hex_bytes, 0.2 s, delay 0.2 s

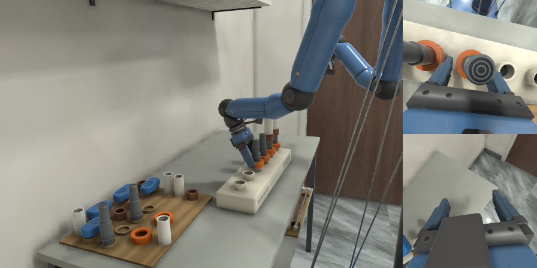R 535 173 1596, -23 71 67, 94 0 33, 94. L 184 437 1170, 41 89 -19, -42 0 -91, 70. Base. Camera 542, -1 27 96, 100 5 0

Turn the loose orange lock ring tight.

800800800800800800000808823807A8F7FF2FF40F800800800
